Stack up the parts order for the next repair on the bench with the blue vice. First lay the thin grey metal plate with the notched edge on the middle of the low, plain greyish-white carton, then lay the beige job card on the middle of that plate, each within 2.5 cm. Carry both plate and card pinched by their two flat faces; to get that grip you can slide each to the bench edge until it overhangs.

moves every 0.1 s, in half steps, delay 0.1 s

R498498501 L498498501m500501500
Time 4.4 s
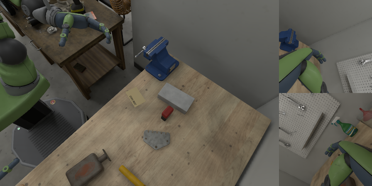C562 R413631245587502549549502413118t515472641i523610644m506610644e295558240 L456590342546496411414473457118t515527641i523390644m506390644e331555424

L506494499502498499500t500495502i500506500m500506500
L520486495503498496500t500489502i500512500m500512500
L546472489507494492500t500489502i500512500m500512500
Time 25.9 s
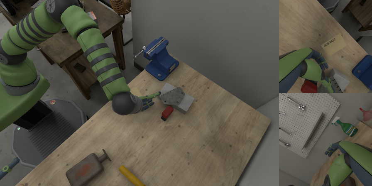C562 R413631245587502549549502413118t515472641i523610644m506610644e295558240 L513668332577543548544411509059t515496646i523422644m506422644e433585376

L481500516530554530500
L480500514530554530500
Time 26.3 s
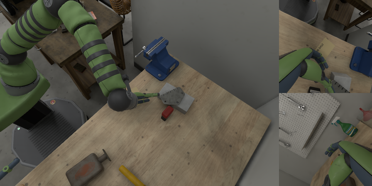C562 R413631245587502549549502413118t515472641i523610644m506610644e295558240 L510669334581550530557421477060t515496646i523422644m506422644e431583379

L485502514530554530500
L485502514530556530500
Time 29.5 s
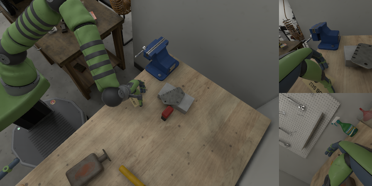C562 R413631245587502549549502413118t515472641i523610644m506610644e295558240 L497683340534594497487502401059t515497646i523422644m507423643e430582384

L433500522499482503500
L429500524499480503500m499498501
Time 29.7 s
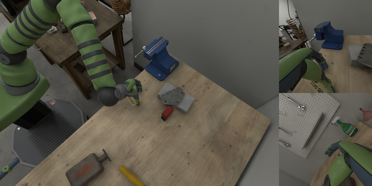C562 R413631245587502549549502413118t515472641i523610644m506610644e295558240 L491683343534594499493502400059t515497646i523422644m506422643e429580385

L433502522499480503500
L444502518499484503500e492492511
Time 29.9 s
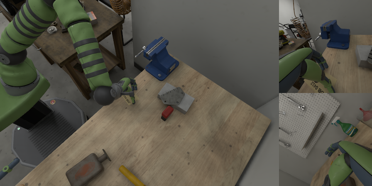C562 R413631245587502549549502413118t515472641i523610644m506610644e295558240 L487683344534594501497502400059t515497646i523422644m506422643e427579386

L460502513
L476502510499494503500m499498501
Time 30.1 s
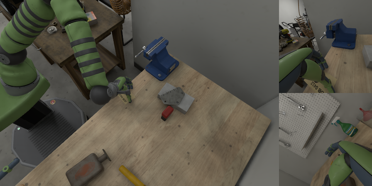C562 R413631245587502549549502413118t515472641i523610644m506610644e295558240 L483683345533594502501502400059t515497646i523422644m506422643e427578387

hold
hold
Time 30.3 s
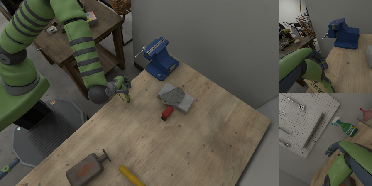C562 R413631245587502549549502413118t515472641i523610644m506610644e295558240 L482683346532595502502502400060t515497646i523422644m506422643e426578387

Lm500497502
hold
L497500499
L498492501497498499500
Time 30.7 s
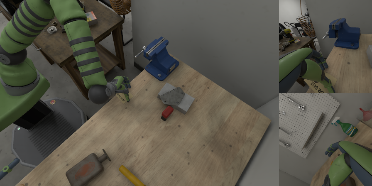C562 R413631245587502549549502413118t515472641i523610644m506610644e295558240 L481683346532595502502502400060t515497646i523422644m506422644e426578387

L498484501495496498500t500497500i500503500m500501501
L494470505484486495500t499492501i500508500m500508500
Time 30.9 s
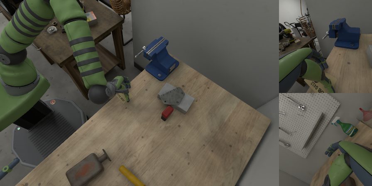C562 R413631245587502549549502413118t515472641i523610644m506610644e295558240 L482683346532595502502501400060t515496646i523422644m506421645e426577387

L484460508472476489500t499488501i500512500m500513499
L471458514460466486500t500488501i500512500m500513499
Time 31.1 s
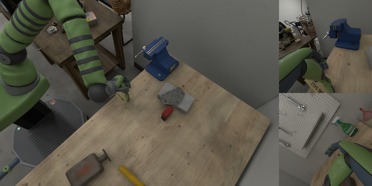C562 R413631245587502549549502413118t515472641i523610644m506610644e295558240 L481680346534594499506497400050t515491646i523427644m506426644e423574389

L458466518454460483500t500495501i500503499m500503499
L450474520449456483500t501481501i499511497m500507498
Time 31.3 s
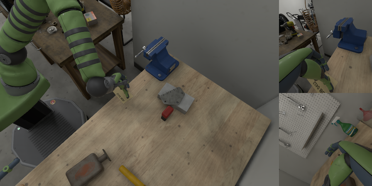C562 R413631245587502549549502413118t515472641i523610644m506610644e295558240 L479677347538592492516484402034t515484647i523435644m506434644e417569393

L446484522449454483500t500497500i500503500m500504500
L444490523447454484500t500500499
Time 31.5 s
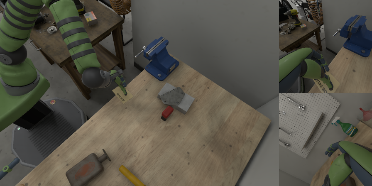C562 R413631245587502549549502413118t515472641i523610644m506610644e295558240 L474674348547586482530465411020t515474648i522441642m506438643e410564397

L443498524447454484500t500493499i500504499m500503499
L442504522447454484500t500502499i501499500m500500501
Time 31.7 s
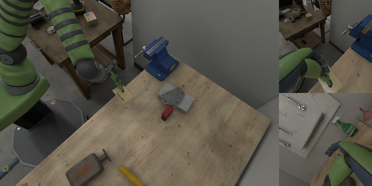C562 R413631245587502549549502413118t515472641i523610644m506610644e295558240 L470674350554580476539450422022t515477647i523440643m506439643e402559399

L441510520449454483500t500503500i501499501m500500501
L444520518449454483500m500499501
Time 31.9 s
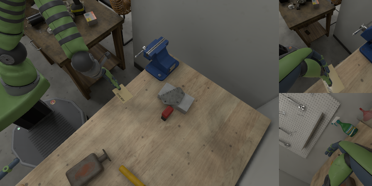C562 R413631245587502549549502413118t515472641i523610644m506610644e295558240 L466674352562573472546437437023t515477647i523440643m506439644e394554399

L449528518449456483500i500499501
L460534513454462484500
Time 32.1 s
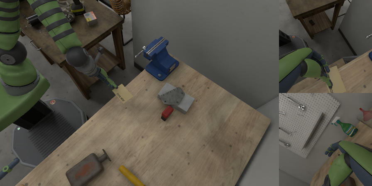C562 R413631245587502549549502413118t515472641i523610644m506610644e295558240 L462676353570565471549426454026t515480647i524439644m506439644e388552399

L470538511463468487500
L476540505469474491500
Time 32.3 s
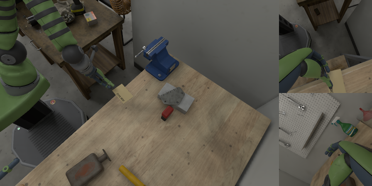C562 R413631245587502549549502413118t515472641i523610644m506610644e295558240 L460679354576558471550419468026t515480647i523439644m506439644e387551400

L480542505478480495500
L486536503485488496500
